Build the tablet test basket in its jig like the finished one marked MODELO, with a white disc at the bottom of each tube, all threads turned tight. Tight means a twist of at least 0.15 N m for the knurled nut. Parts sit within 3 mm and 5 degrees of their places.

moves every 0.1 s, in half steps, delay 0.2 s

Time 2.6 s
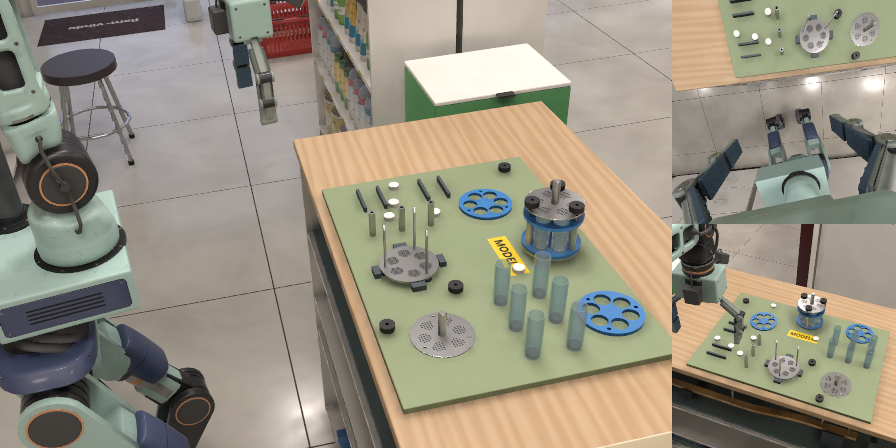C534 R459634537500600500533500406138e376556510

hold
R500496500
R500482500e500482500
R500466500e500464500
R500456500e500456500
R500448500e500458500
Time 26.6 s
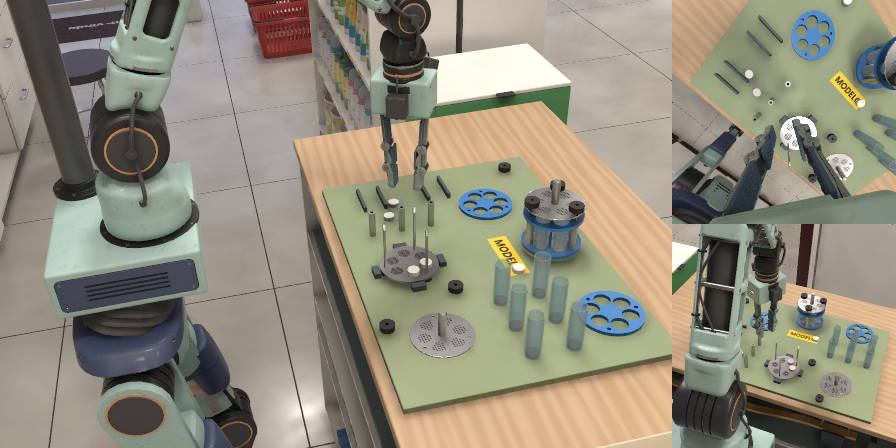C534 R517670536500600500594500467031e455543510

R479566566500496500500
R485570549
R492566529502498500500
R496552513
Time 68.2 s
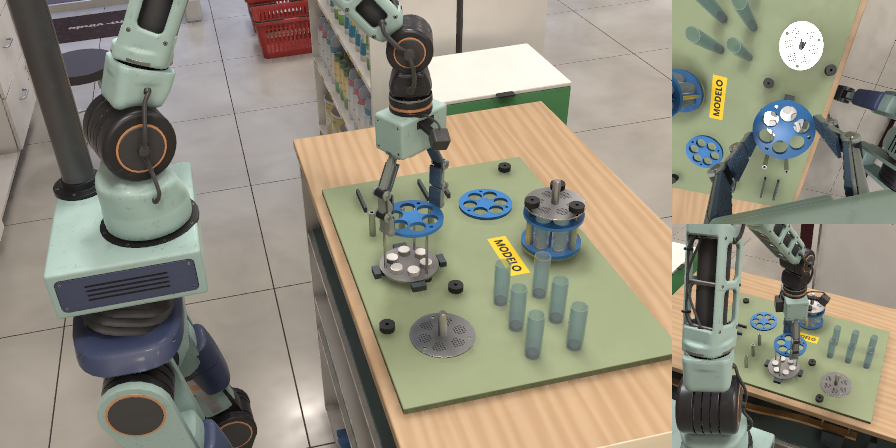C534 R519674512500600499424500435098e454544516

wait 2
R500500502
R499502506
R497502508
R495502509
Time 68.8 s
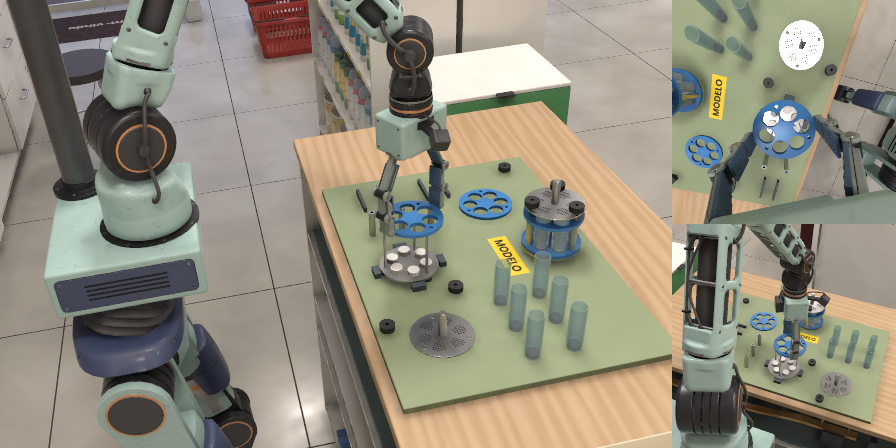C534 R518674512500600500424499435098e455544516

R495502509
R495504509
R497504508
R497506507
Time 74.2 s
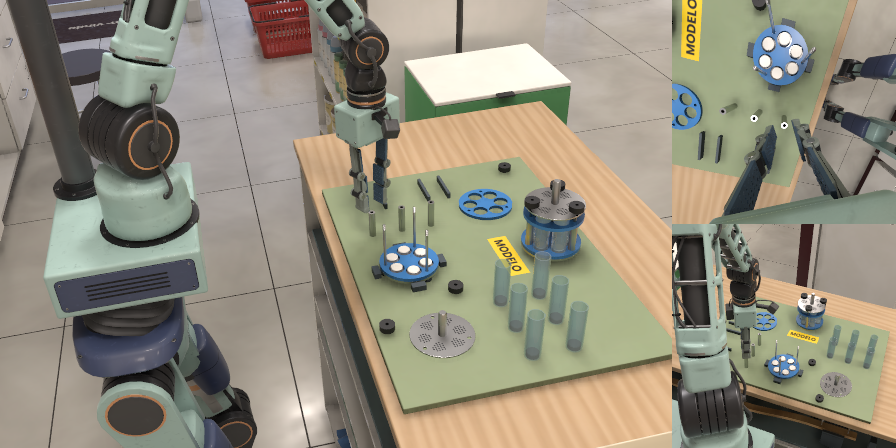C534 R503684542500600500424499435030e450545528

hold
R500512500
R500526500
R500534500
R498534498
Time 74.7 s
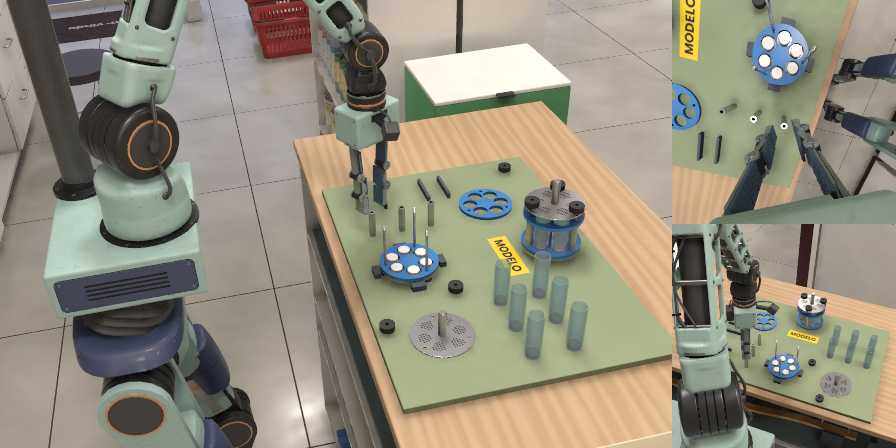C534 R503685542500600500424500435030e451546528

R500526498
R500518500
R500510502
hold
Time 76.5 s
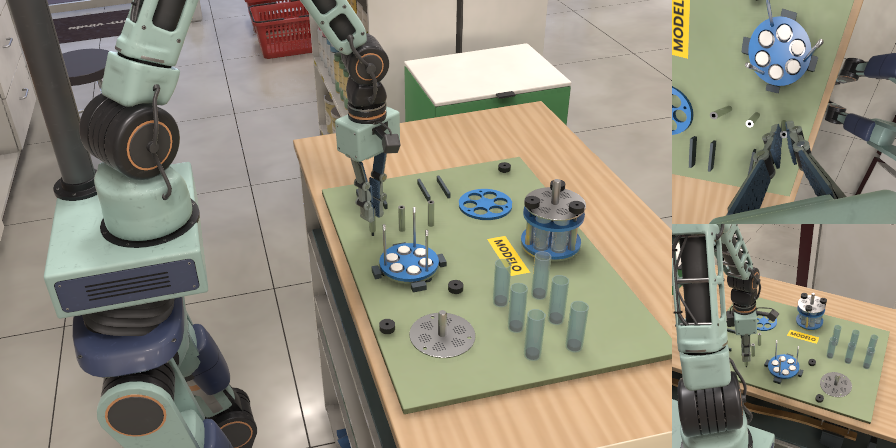C534 R503689542500600500424500435010e453547529

R543436460
R548434451500498500500
R549436449
R546448453
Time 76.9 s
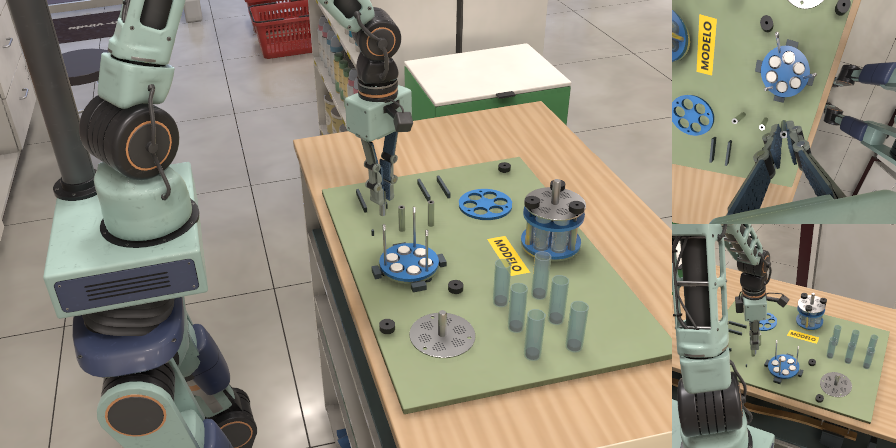C534 R509677536500600500424500435010e449543523

R541462460
R530486471
R518502483
R507508493
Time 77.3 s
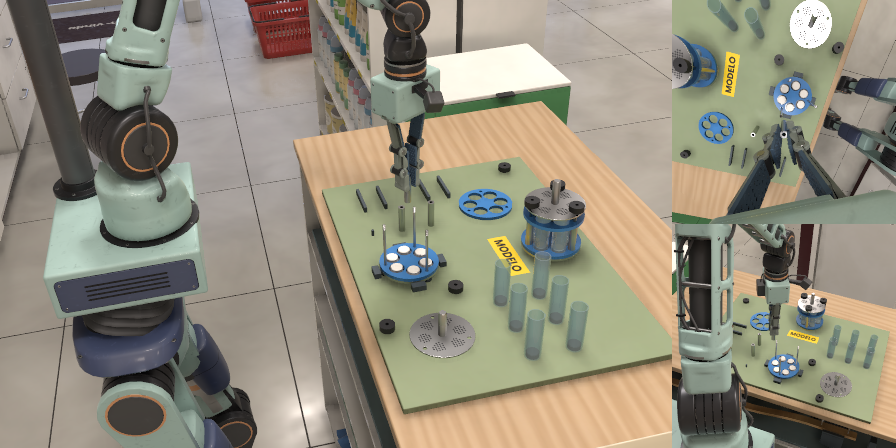C534 R518666527500600500425500434010e449542518

hold
hold
hold
hold
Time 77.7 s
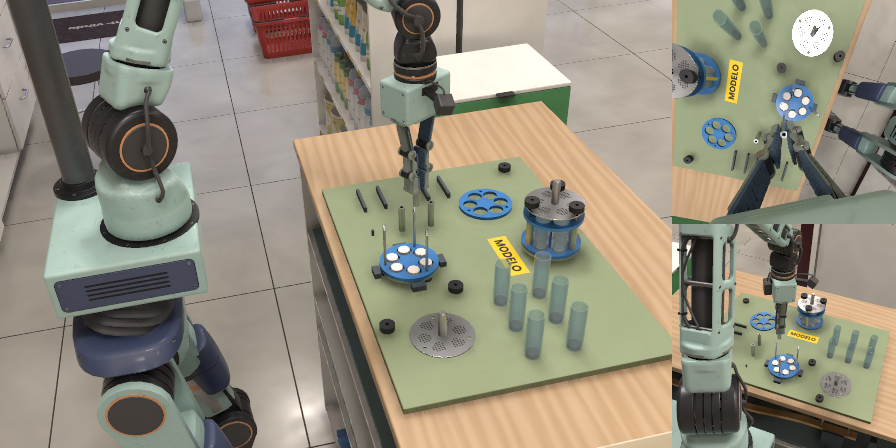C534 R521666524500600500425500434010e451543518

R498502502
R497504507
R497506508502500502500
R497508507
R498510502
R498510502
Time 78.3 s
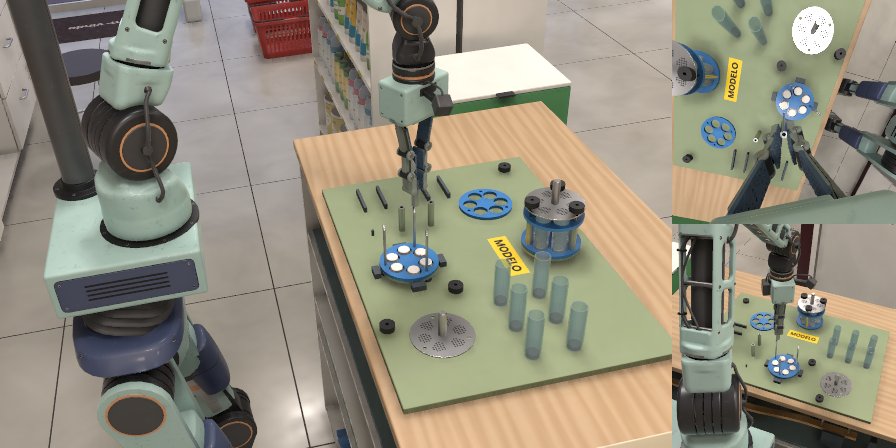C534 R521666525500600500425500434010e451543518

R500510502
R500510500
R500510500
R498510500
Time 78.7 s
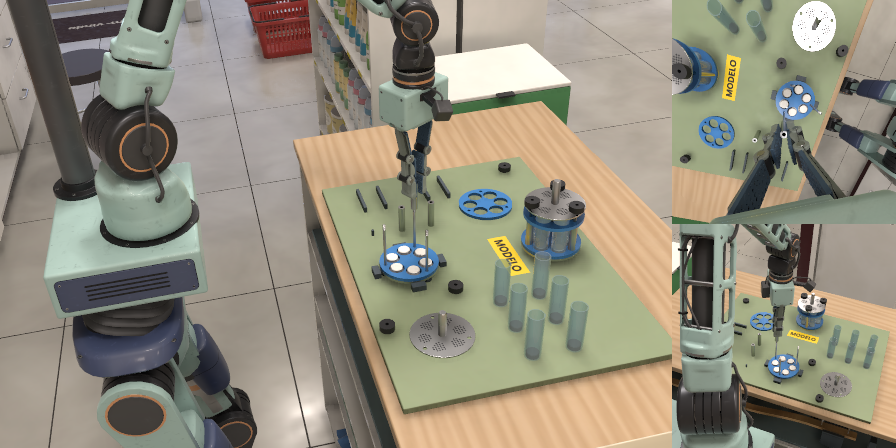C534 R520669525499600501425500434010e453544519

R500510500
R500510500
R500508500
hold
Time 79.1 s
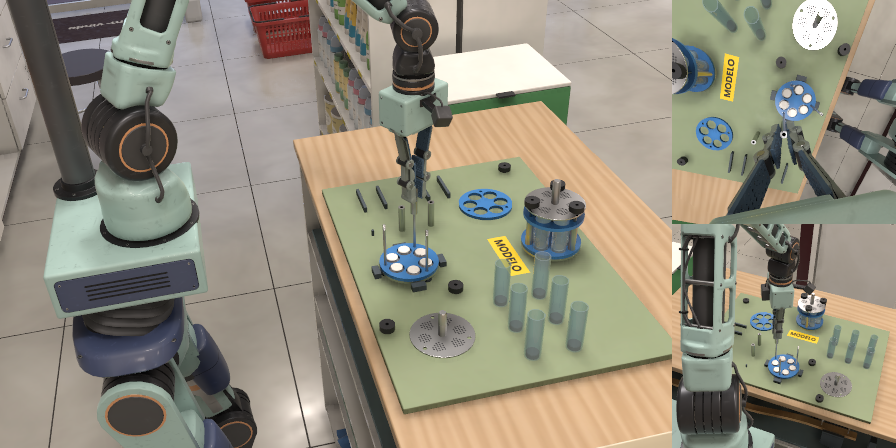C534 R520671525499600501425500434010e454544519

hold
hold
R500516500
R500532500
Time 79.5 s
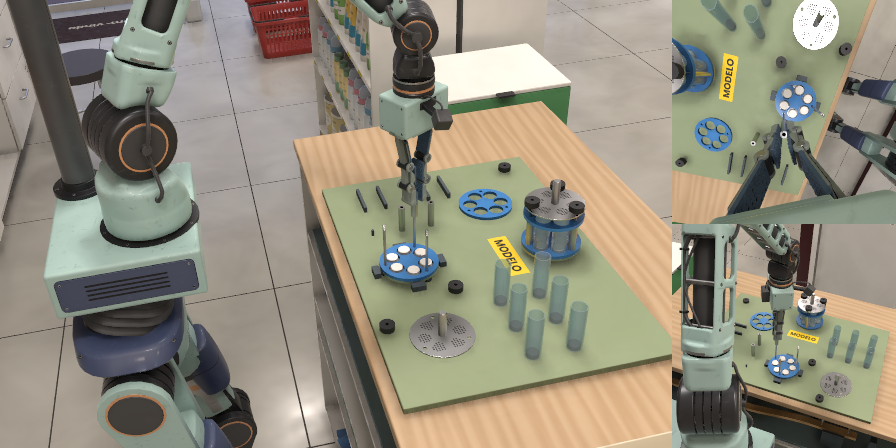C534 R520672525499600501425500434010e454545520

R500546500
R500552500
R500548500
R500540500
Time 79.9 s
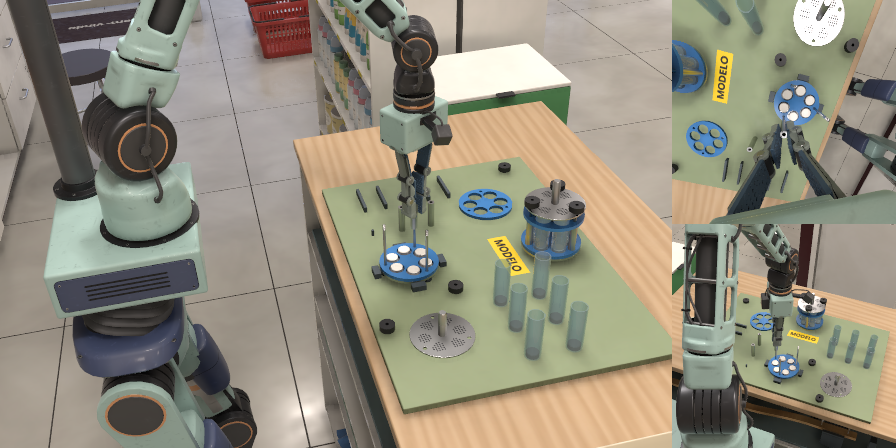C534 R520680525499600501425500434010e458547521

R500528500
R500520500502500500513
R500510500
hold
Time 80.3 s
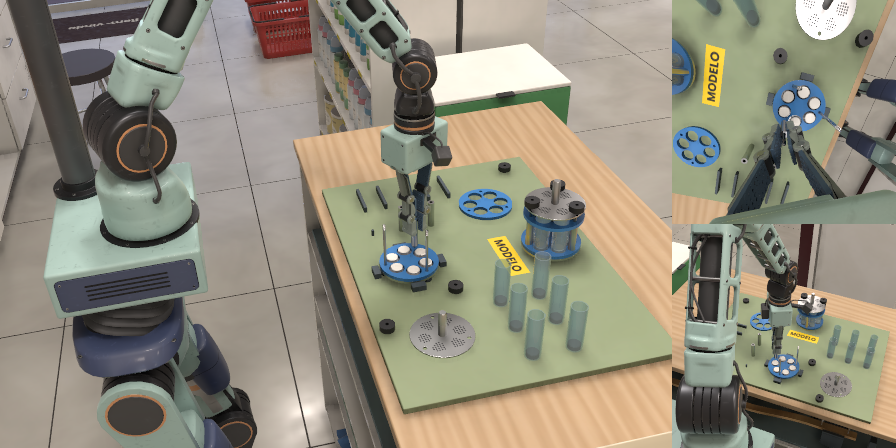C534 R520688525499600501425500434010e464551523

hold
hold
hold
hold
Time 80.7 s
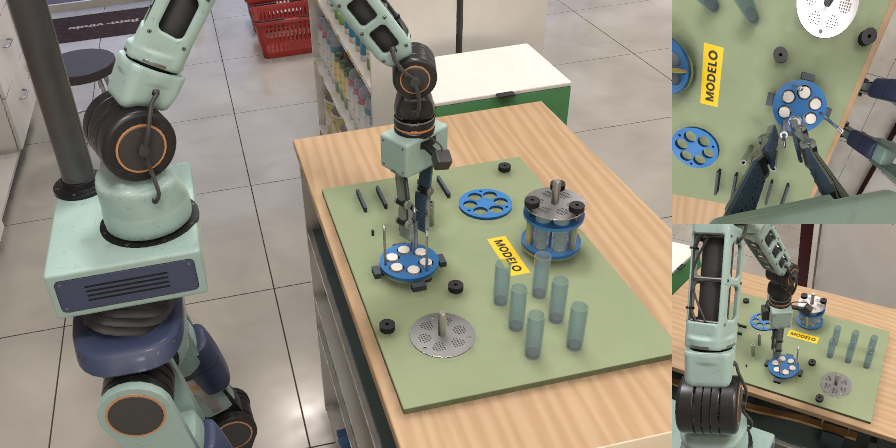C534 R520688525499600502425500434023e465551523

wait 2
R500482500
R500460500
R500436500
R498424502
R497436510498500500500
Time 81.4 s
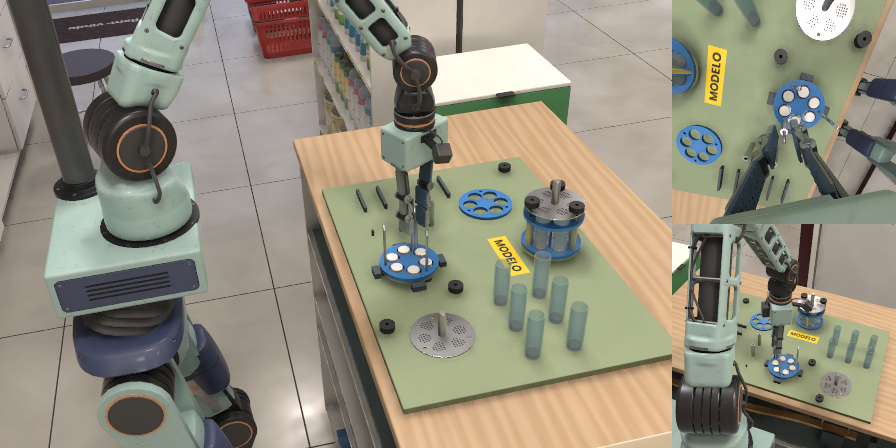C534 R520684525499600502425500434023e462549522

R495460525498500500503
R492494546
R487522562498500500506e501510536
R485544569e511518547
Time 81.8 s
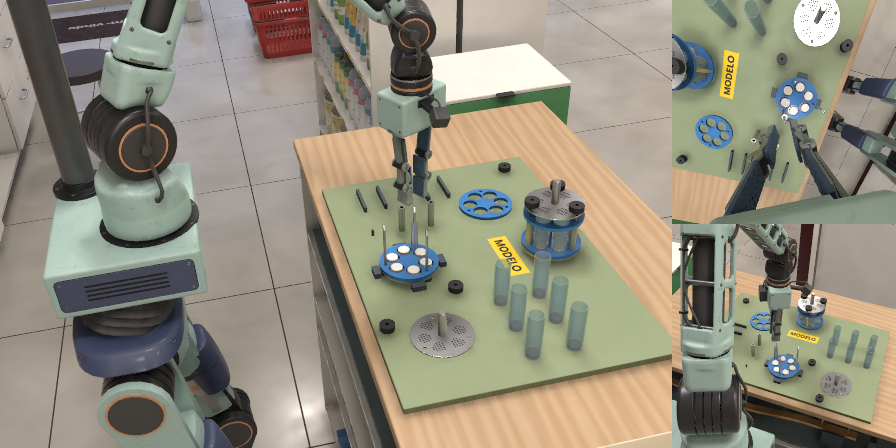C534 R520671528500600501425500434023e453544520

R489552564
R492548544
R495534523
R497518510
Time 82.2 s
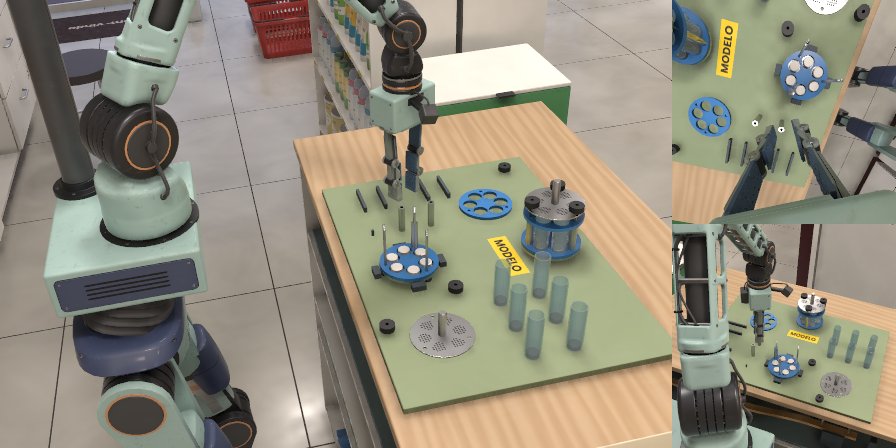C534 R517679541499600500425499434029e455548529

hold
hold
hold
R500500500
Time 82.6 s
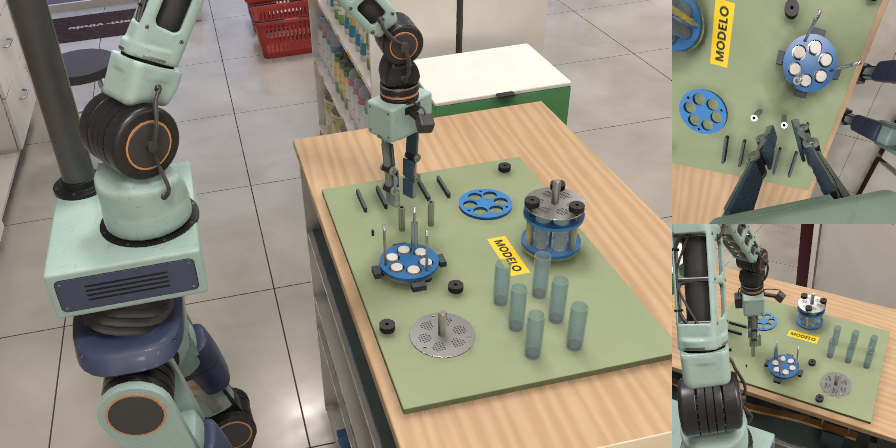C534 R516684545499600500425499434029e457550531

hold
hold
R500514500
R500526500
R500534500
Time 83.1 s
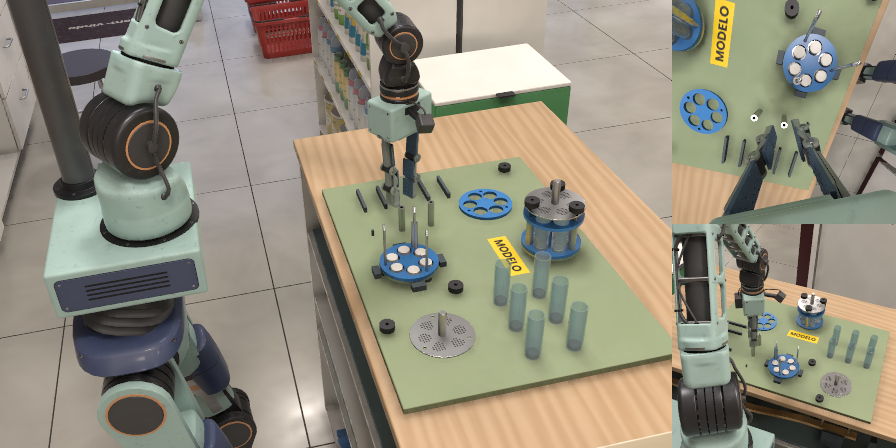C534 R516684545500600500425500434029e457550531

R500534500
R500528500
R500518500
R500508500
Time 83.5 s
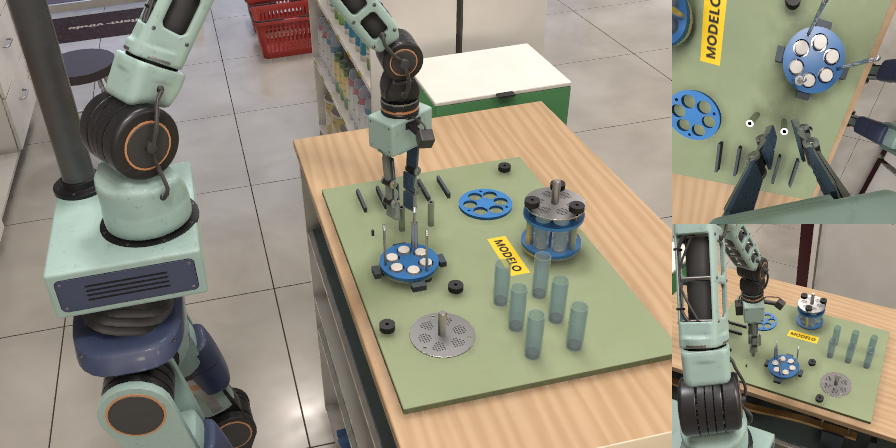C534 R516690545499600500425500434029e461553533

hold
R500500500
R500500500500500500477
hold
hold
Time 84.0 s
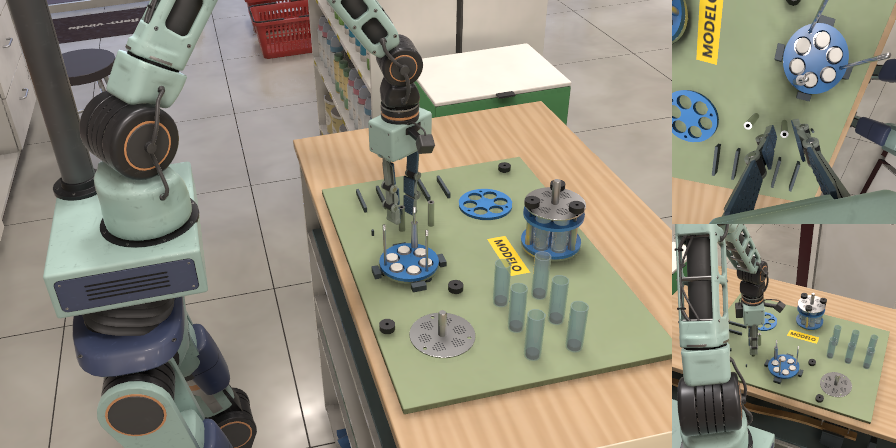C534 R516693545499600500425500434029e463554534

hold
hold
hold
hold
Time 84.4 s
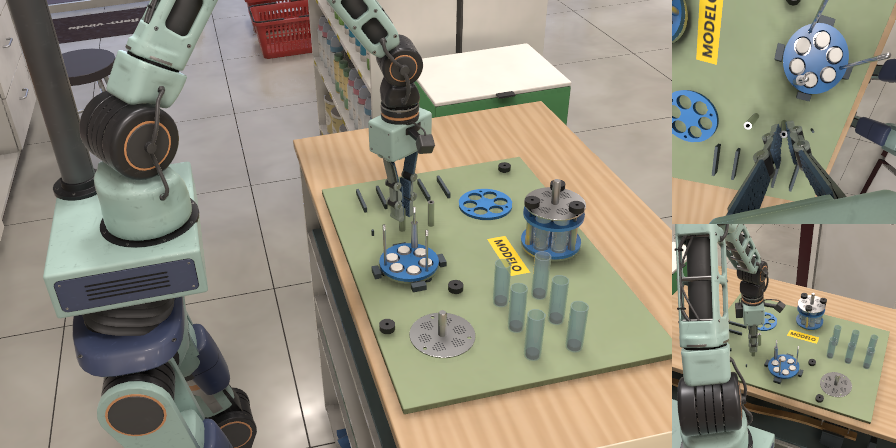C534 R516693545499600500425500434011e463554534

hold
R500480500
R500460498
R496450484
R491448467
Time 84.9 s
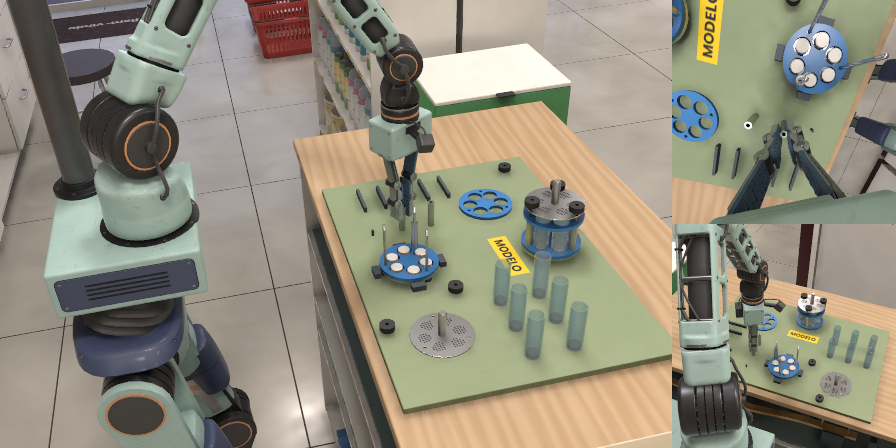C534 R516691545499600500425500434010e462553533

R487442447
R482440430
R479444422
R479450420
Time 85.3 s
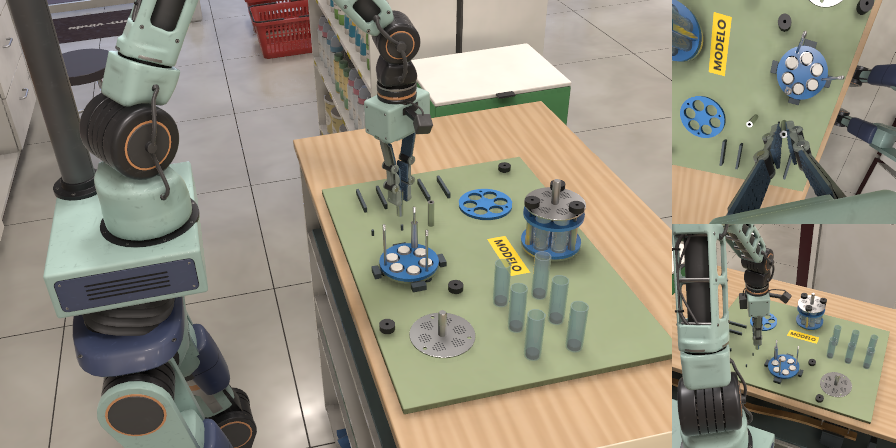C534 R515680538500600500425500434010e454546526

R479458422
R482466428
R486480443
R491492463
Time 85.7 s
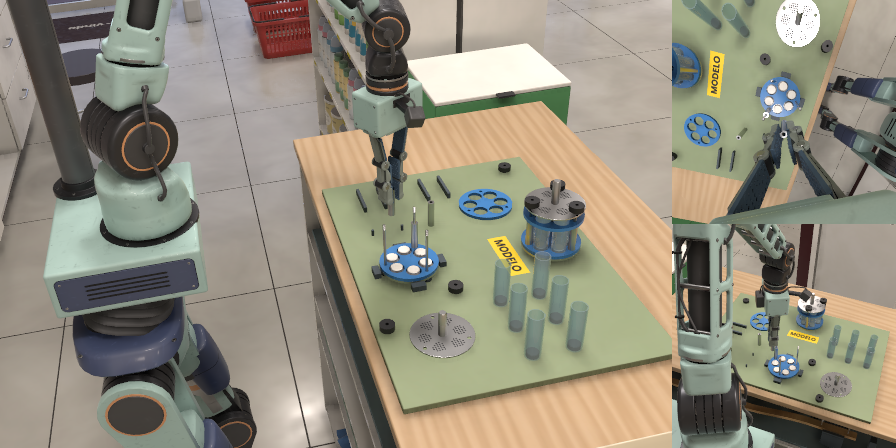C534 R510668521500600501425500434010e445540515

R496500482
hold
hold
hold
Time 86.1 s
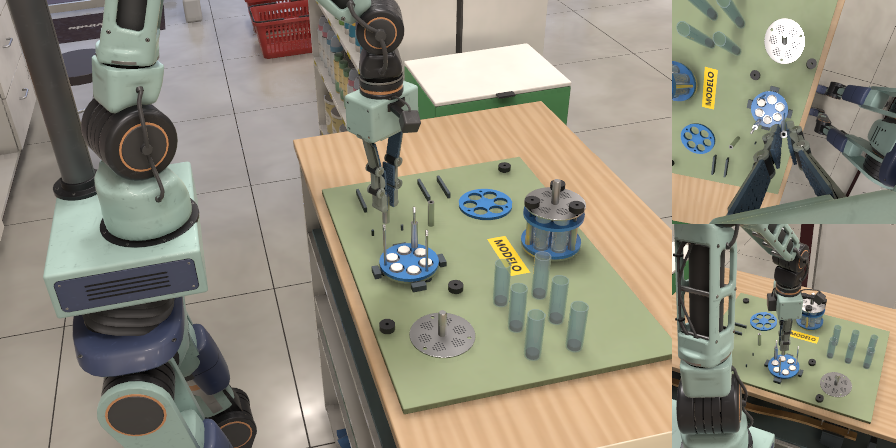C534 R508666512499600501425500434010e442538510

hold
R500502502
R499504506
R497506508500500498500
R495506507
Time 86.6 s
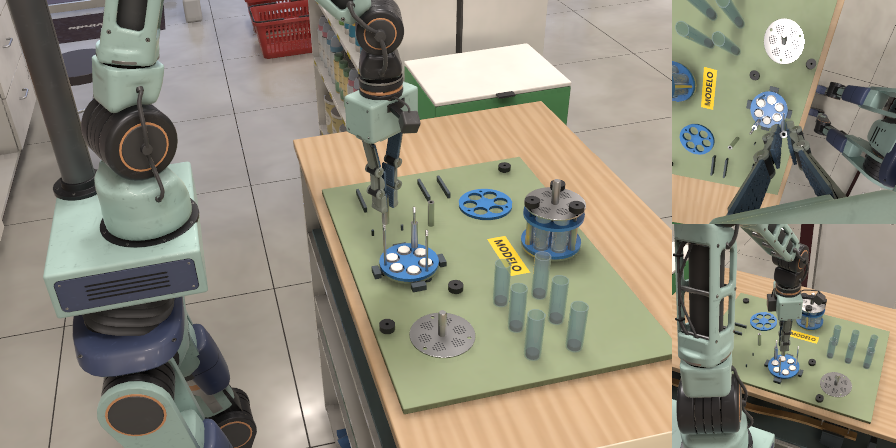C534 R508666512499600500425500434010e442538511

R497508505
R500510502502500500500
R500510502
R500510500
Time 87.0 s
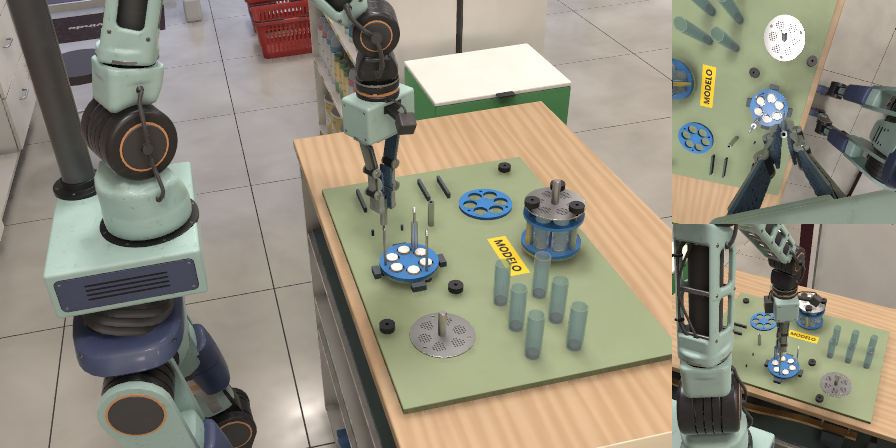C534 R507667513500600500425500434010e442538511

R500510500
R500512500
R500512500
R500510500
